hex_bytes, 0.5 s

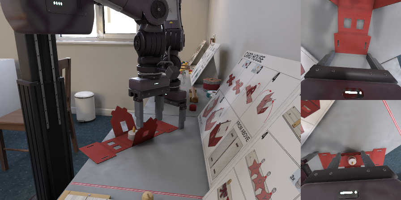R 0 226 563, 0 100 -1, -72 0 -69, 63. L 72 298 726, 0 100 0, -68 0 73, 101. Base. Camera 310, 0 29 96, 100 -1 0

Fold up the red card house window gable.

5847FE80B800800800726800800800800800800197800800800
